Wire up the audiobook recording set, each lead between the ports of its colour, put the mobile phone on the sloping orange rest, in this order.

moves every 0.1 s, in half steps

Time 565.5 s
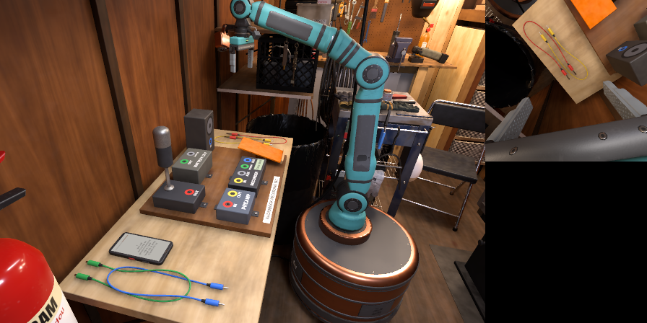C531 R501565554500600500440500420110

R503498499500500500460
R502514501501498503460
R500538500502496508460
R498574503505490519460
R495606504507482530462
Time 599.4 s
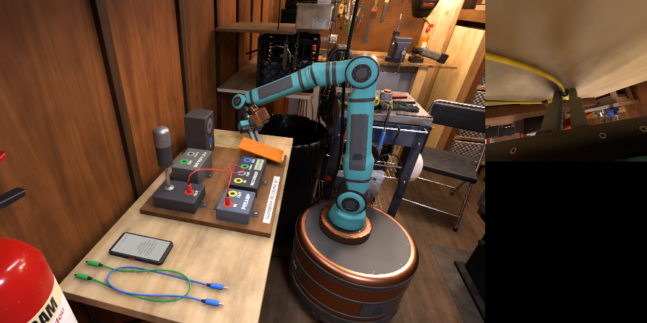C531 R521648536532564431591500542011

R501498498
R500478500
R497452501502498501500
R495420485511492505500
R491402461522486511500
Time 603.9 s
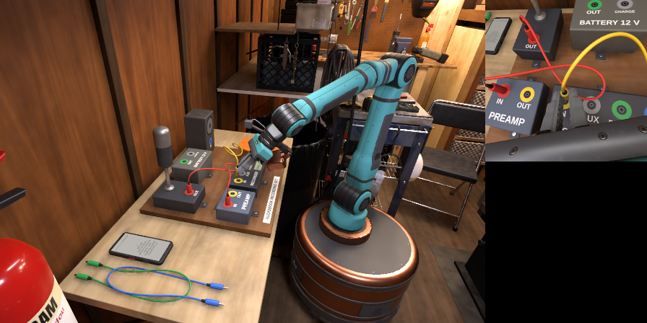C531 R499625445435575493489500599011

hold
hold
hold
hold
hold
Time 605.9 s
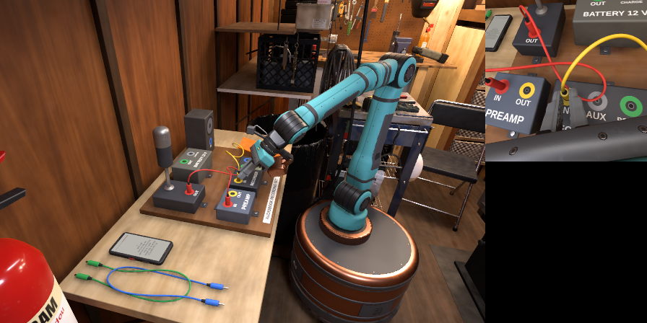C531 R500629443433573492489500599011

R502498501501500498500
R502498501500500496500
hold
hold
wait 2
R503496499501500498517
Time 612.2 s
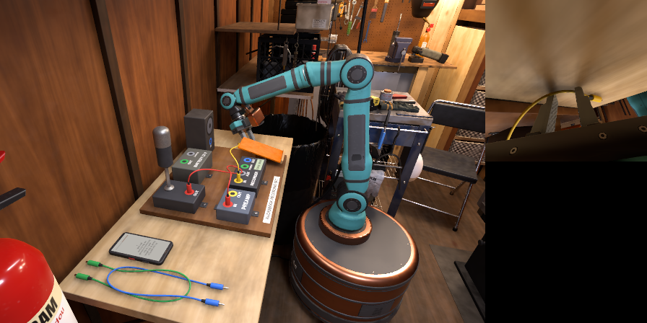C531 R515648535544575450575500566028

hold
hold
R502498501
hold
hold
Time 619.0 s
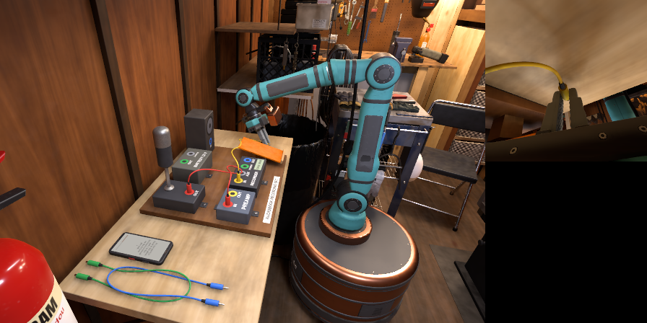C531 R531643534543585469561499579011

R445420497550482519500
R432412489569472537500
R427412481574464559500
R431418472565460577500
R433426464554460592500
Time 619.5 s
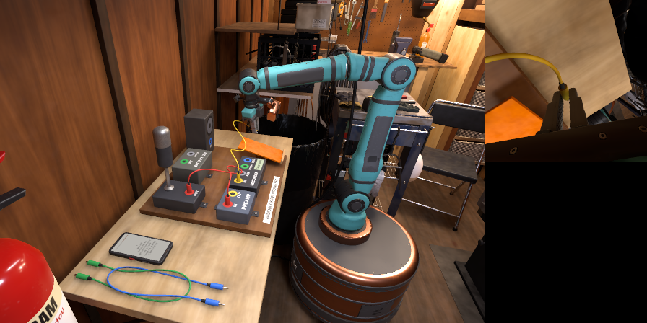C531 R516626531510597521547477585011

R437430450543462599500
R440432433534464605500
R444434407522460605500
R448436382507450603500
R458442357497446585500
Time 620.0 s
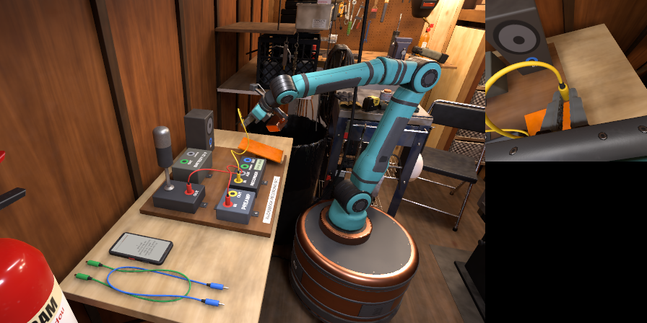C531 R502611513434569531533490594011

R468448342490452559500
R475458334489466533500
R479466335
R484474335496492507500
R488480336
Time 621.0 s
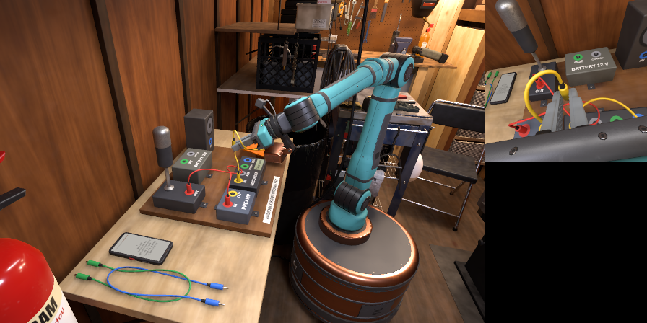C531 R495603441417554513516500599011

R502570370
R505592404
R508598441
R508588472
R506568490
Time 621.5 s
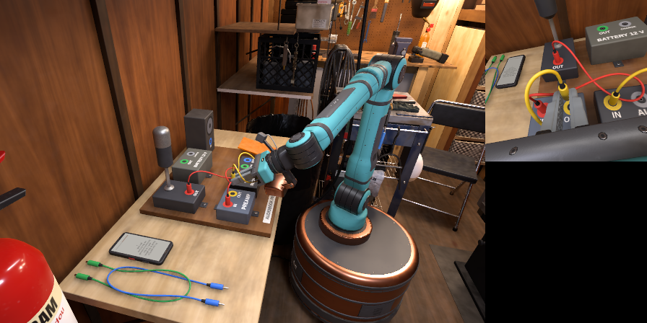C531 R495623425416553513515500599011

R504544498
hold
hold
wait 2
R502500501
R501504503500500504500
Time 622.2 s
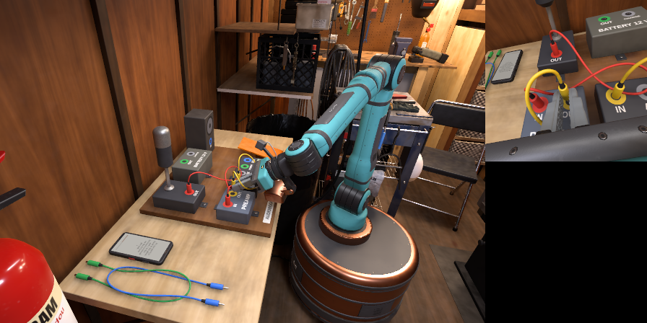C531 R495627424417554513515500599011

R501506503500500507500
R501508503
R502508501
R502510501
R502508501
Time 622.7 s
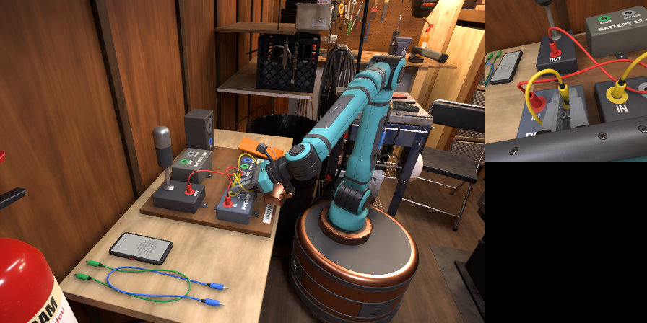C531 R495629425415551513515500599011

R502508501
R503506499
hold
hold
R504500500
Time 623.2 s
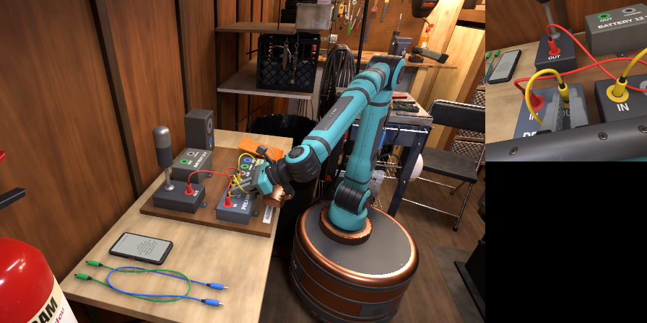C531 R495630425415551513515500599011

hold
hold
R503496499500500500500
hold
hold
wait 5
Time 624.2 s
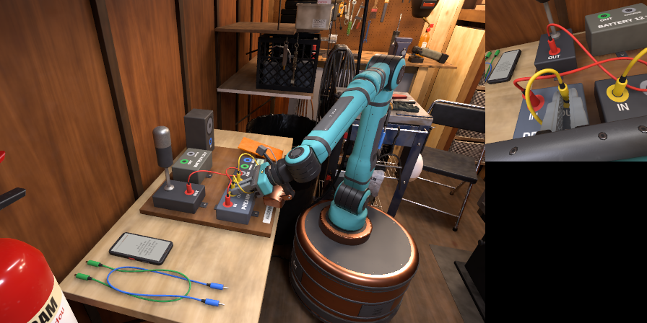C531 R495630425415551513515500599011

R503498499500500500510
hold
hold
hold
R503496502498500499500
R503494502499500490500
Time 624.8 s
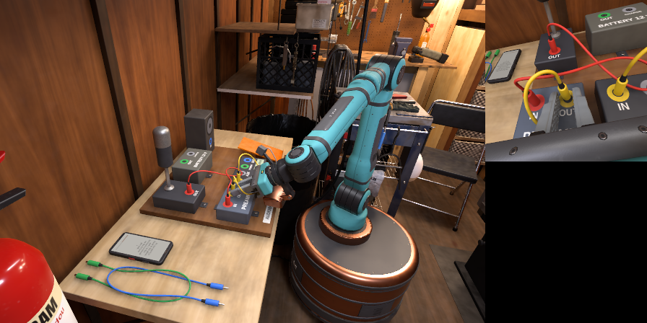C531 R495630425415552513516500599021

R502490501497500482500
R503488499497498475500
R503488499495498474500
R503490499496500479500
R503492499498500487500
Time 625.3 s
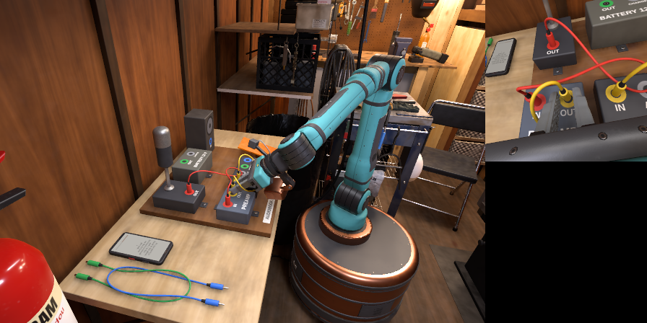C531 R495629425425565511515500599021

hold
R502496501499500497500
hold
hold
hold
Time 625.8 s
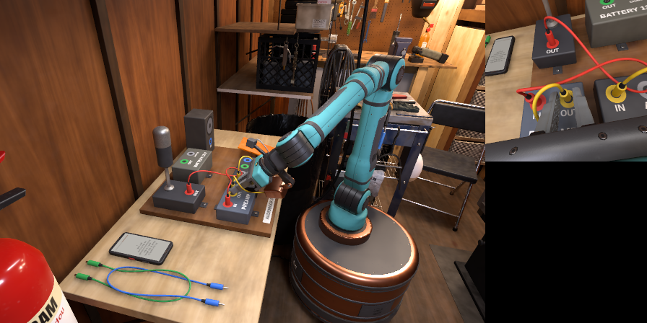C531 R494629425427567511515500599021

R504498500500500500479
hold
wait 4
R503498499500500500500
R503502499
R503506499
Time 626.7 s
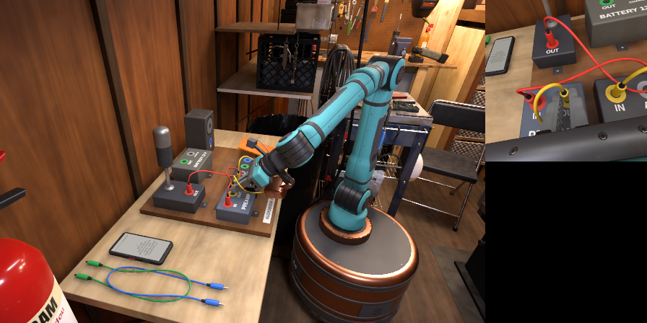C531 R495629425426567512515500599011

R503512499
R503514499
R503518499
R503522499
R503526499
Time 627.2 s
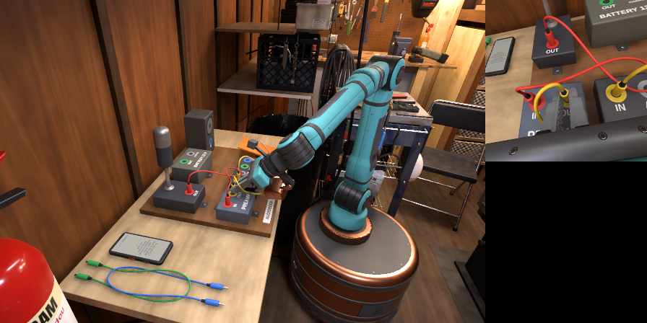C531 R495629425425565512515500599011

R503498499501500498500
hold
hold
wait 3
R503498499497500498500
R502498501498500496500
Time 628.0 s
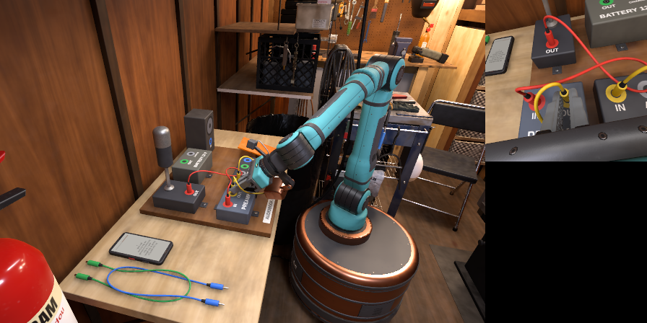C531 R494629425426566512515499599011

R502500501
R502504501
R502508501
R502512501
R502516501499500497500
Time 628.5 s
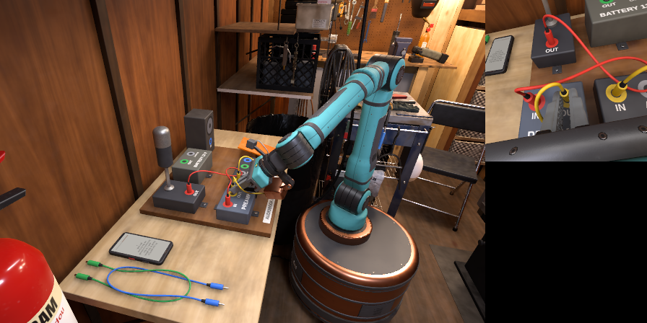C531 R494630425427567511515500599011

R502520501
R502520501
R502522501
R502526501
R502532501
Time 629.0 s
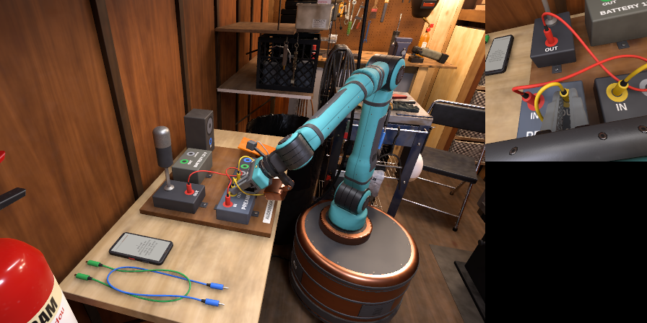C531 R494630425426566511515500599011

R502498501499500497500
hold
hold
hold
hold
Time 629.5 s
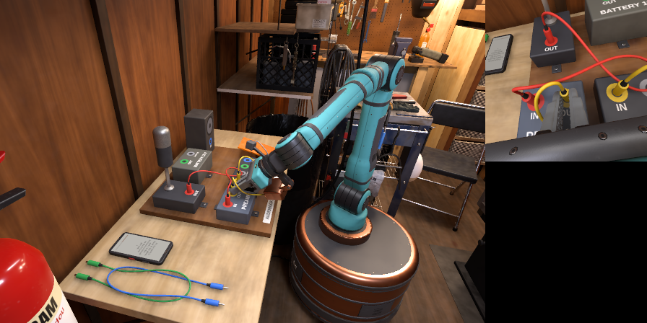C531 R494630425427567511515500599011

hold
R503498499501500498517
hold
hold
hold
R514488499
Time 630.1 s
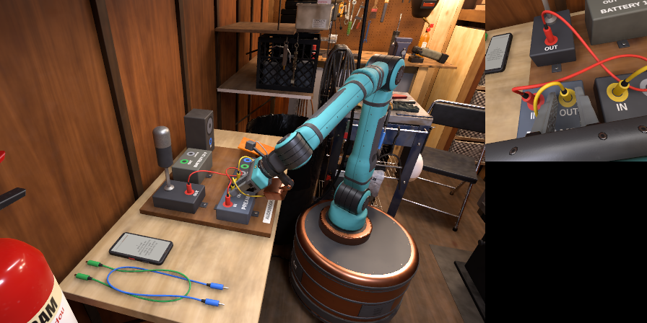C531 R494631425428568511515500599028

R533474497499500502500
R565462486496506495500
R600458470493518481500
R613466438487530459500
R601478400481536439500
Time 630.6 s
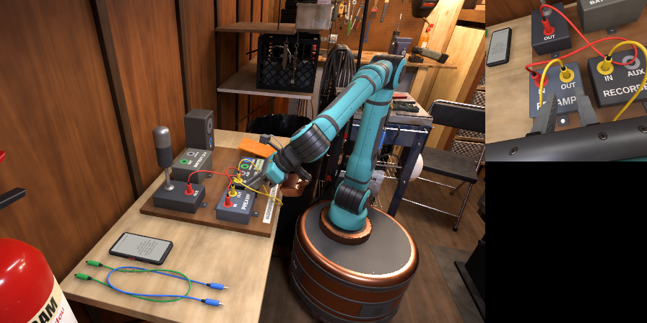C531 R509624420435575514524502597028

R564492368476534424500
R520502353472526415500
R484508354473520411500
R461510364473512411500
R449512373473508413500
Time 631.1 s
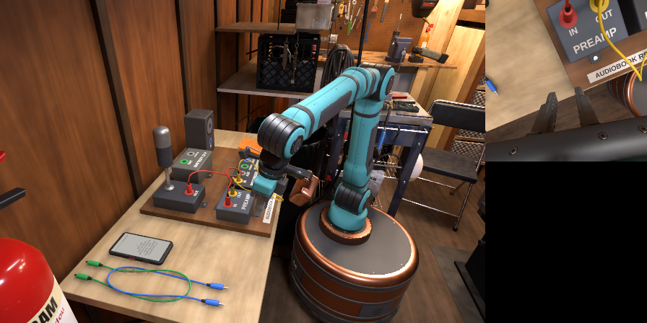C531 R513624390493600505544498590028

R441514382472502419500
R434516389472498424500
R429518398472494431500
R422520405470490437500
R419522413471488445500
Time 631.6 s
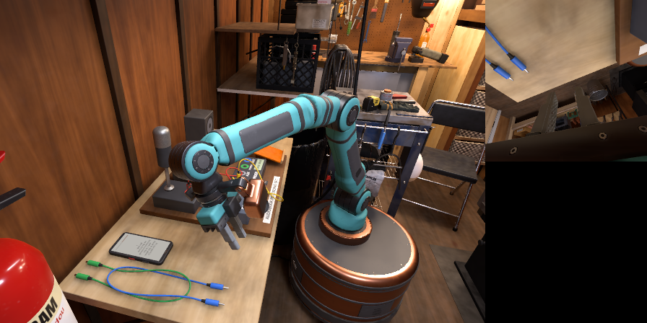C531 R499627366547587486539493592028

R421528426472488454500
R432534439475488464500
R454536460483492478500
R479536478491496488500
R496524491
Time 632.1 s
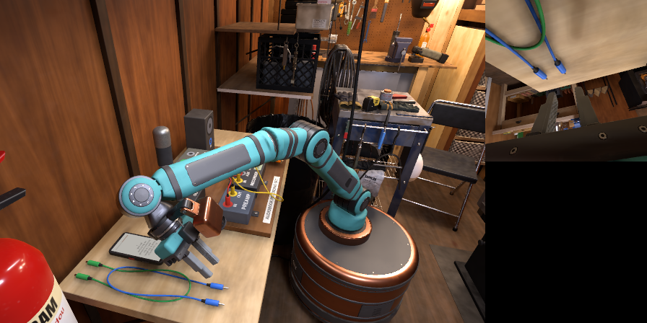C531 R485635354568570478531500595028

hold
hold
R500500500
hold
R502500501
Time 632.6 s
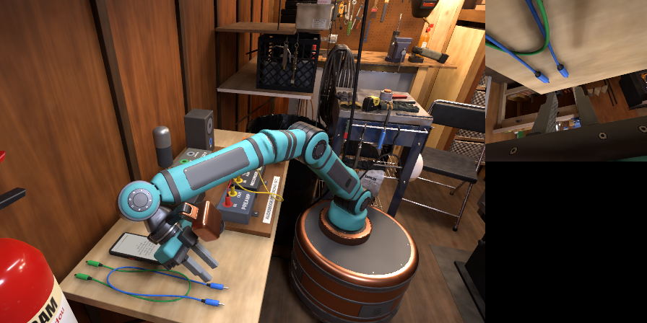C531 R485637353568569478531500595028

R504512500
R510528499
R513544498
R513548498
R510542499
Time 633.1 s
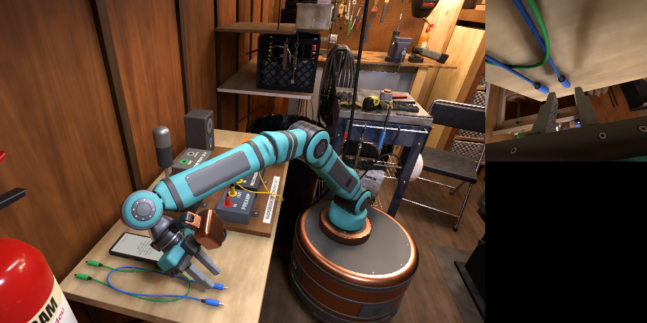C531 R486643353568569478531500595028

R508530498
R507518500
hold
hold
hold
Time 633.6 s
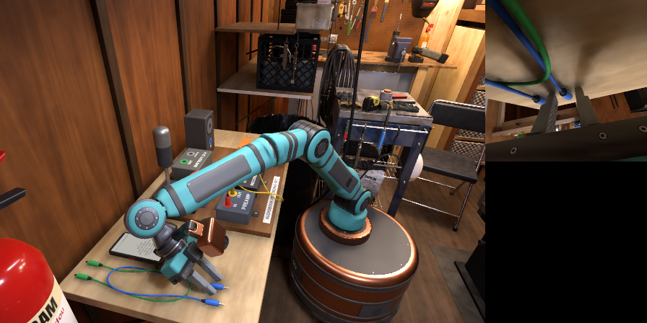C531 R487648353568569477532500595028

R502498501500500500472
hold
hold
hold
R502494501
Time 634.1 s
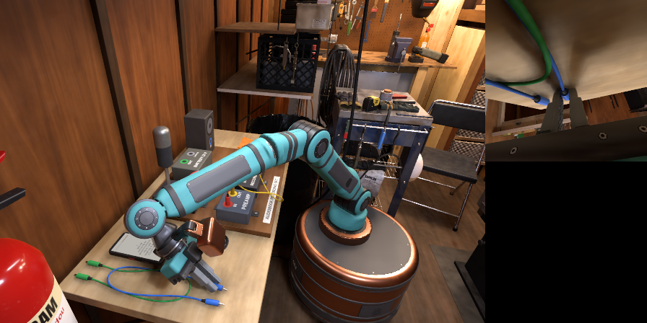C531 R487648353568569477532500595011

R500474504
R500448512502500504500
R508420537507504511500
R518406567514510523500
R529402598519514530500
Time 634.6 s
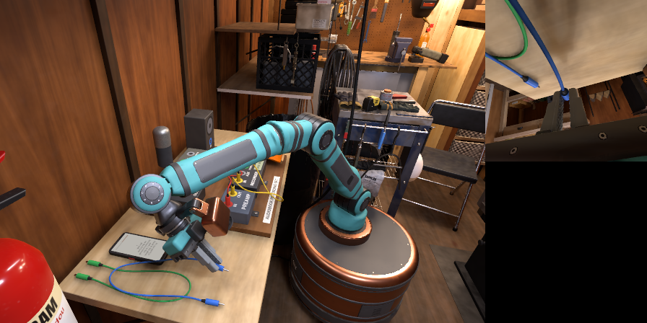C531 R488635360562576479535497594011

R536406618524514538500
R541416628526514542500
R542422634527514544500
R542426638526512549500
R540430642529510553500
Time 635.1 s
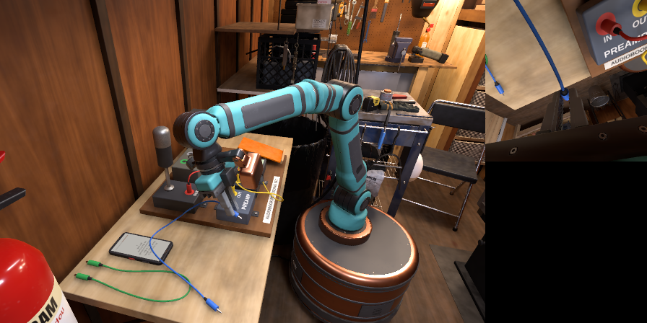C531 R497617389533594490546493588011

R538434645528508557500
R536438649529506560500
R530442654528502562500
R526448657530500563500
R522456659529496564500
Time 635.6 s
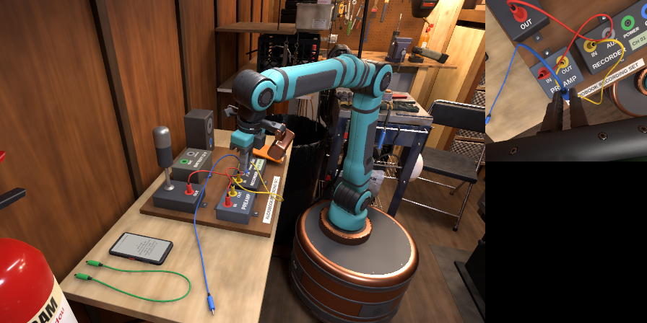C531 R504605422488599511552497586011

R518462661529494564500
R516472662526490561500
R513482663525490555500
R510498661523488547500
R507518657522486541500
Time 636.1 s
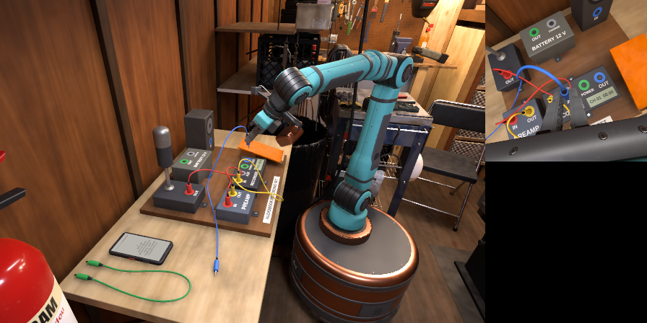C531 R507601458448581526546501589011

R508550636518488532500
R507578612511490523500
R504594573506494513500
R503594544
R503578518
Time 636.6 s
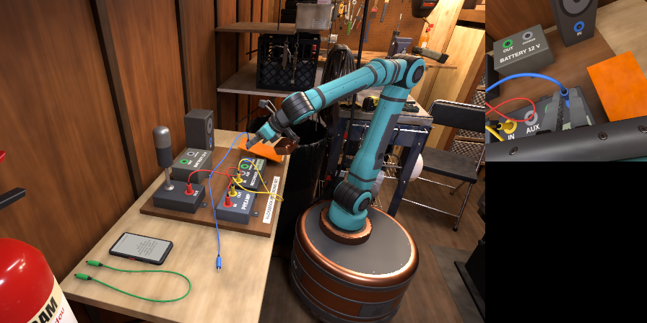C531 R508619478436572528540500592011

R503556507
R502530501
hold
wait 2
R503498499
R503502499502500501500
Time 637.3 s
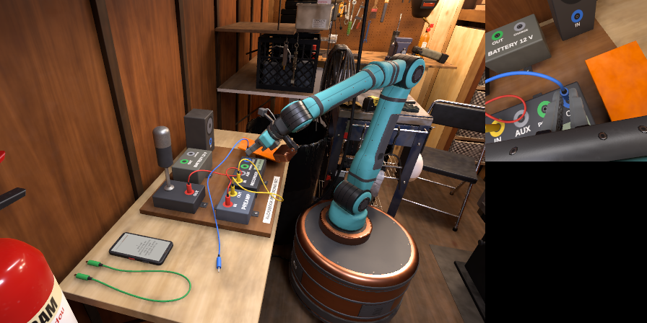C531 R508624478436572528540500592011

R504504500502500504500
R504508500
R504510500
R503512499
R503512499
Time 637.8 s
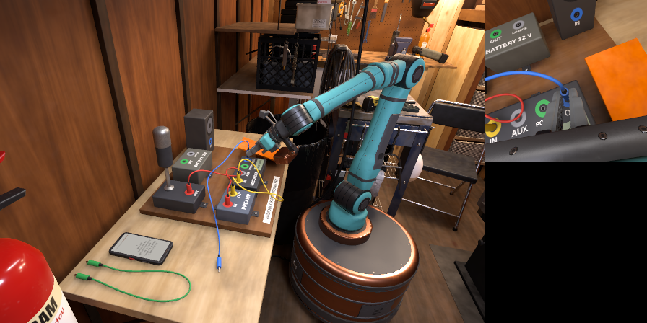C531 R508627478435570528540500592011

R503510499
R503510499
R503512499
R503514499
R503514499
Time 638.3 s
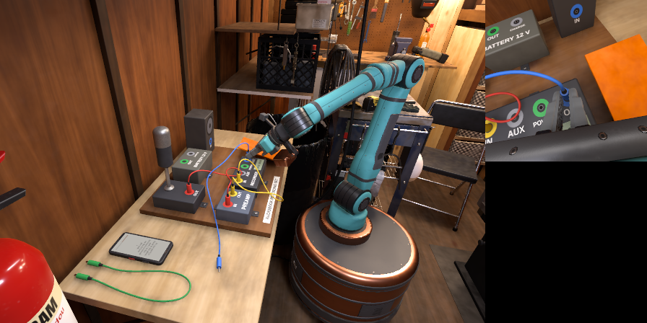C531 R508629478434570529540500592011

R503516499
R501520498
R503520499
R503522499
R502526501
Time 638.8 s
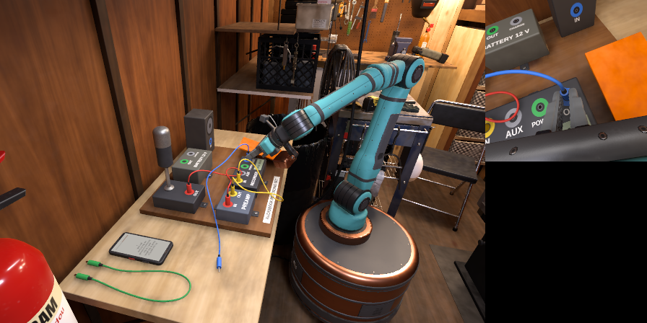C531 R508630478433569529540500592011

R501498498499500497500
hold
hold
R503496499
hold
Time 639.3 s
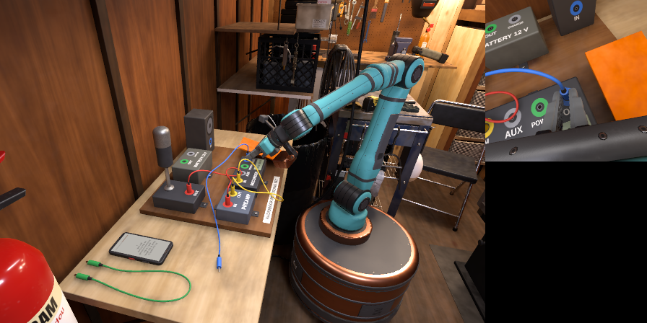C531 R508630478435570529540500592011

hold
R503496499500500500517
hold
hold
hold
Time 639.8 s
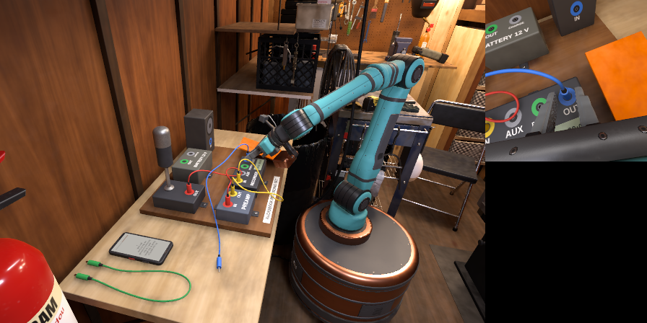C531 R508630478435570529540500592028

R511490497498500499500
R527474491
R555458482493504496500
R588448474486510492500
R600444451475518487500
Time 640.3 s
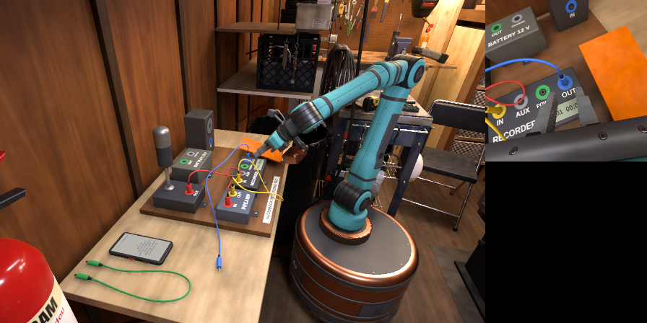C531 R518623474438574527543504590028

R589448416469522481500
R554456381464524475500
R513466356461526472500
R481474348459528468500
R461482345458528465500
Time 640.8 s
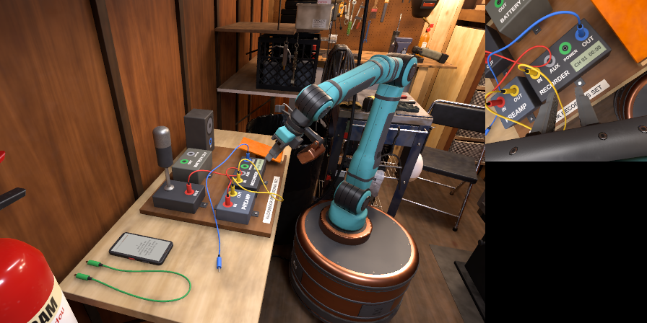C531 R525615447458589514562517577028

R451486346456528464500
R444488346455528463500
R440492349455528463500
R435496350456528461500
R434502352457526462500
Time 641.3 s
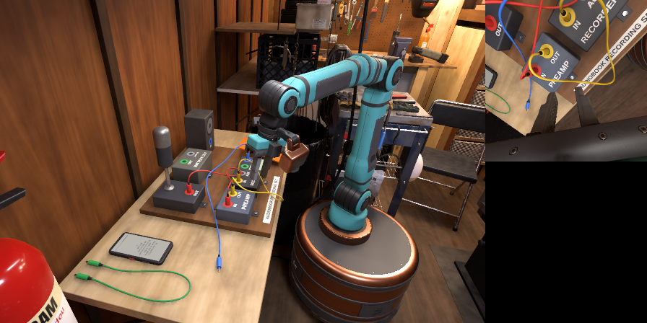C531 R512613414485598489582519555028

R431508352460524462500
R431520357462520463500
R429532360464518464500
R429548370466516467500
R432564385471514471500
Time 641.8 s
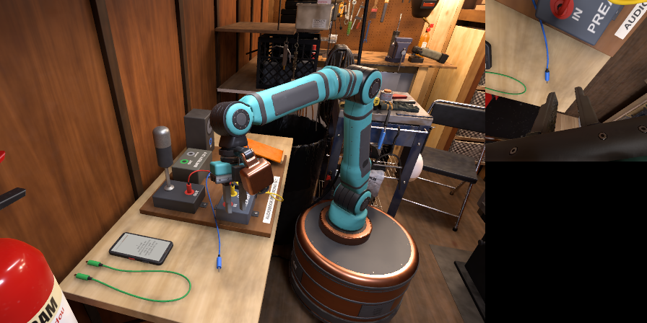C531 R496620384508593464592507538028

R441574408475510475500
R453576431481508481500
R468566452487504487500
R484554472493502493500
R494536487
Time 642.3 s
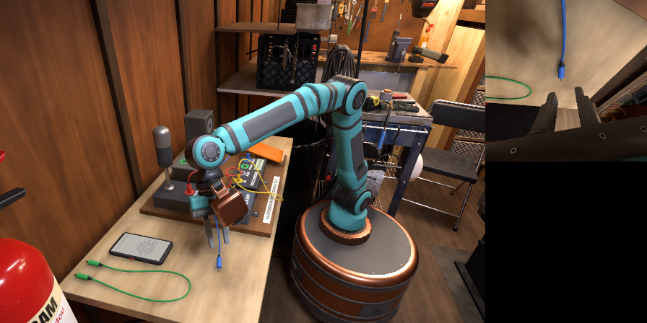C531 R488635371517587453594500534028

R500518496
hold
hold
hold
R503514499
R503532495
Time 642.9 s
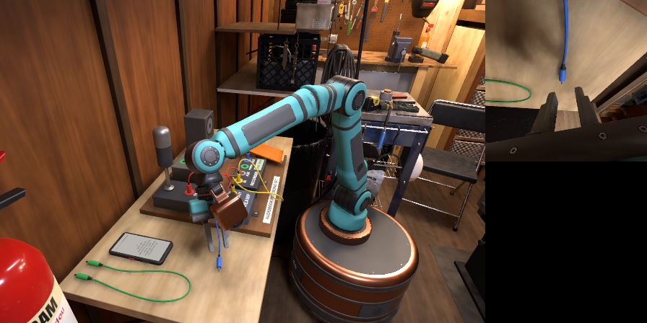C531 R487637371517587453594500534028

R504548493
R504552490
R504544493
R503534495
R504518498
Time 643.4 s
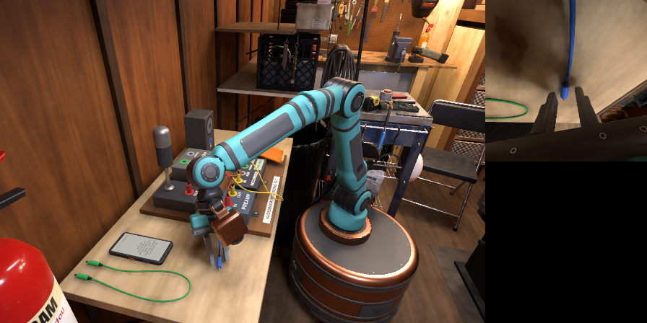C531 R488647369517587453594500534028

hold
hold
hold
R502498501500500500472
hold
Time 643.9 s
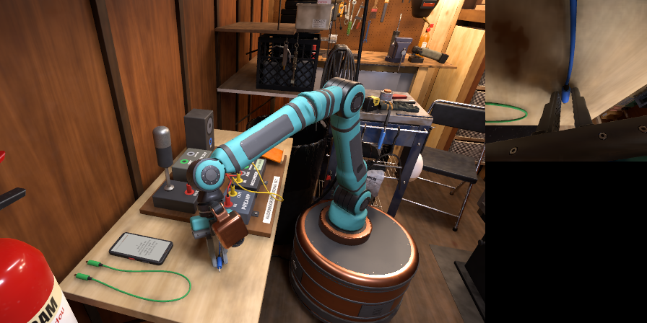C531 R488648369517587453594500534011

hold
R503498499
R502486501
R501462506
R498432522498506499500
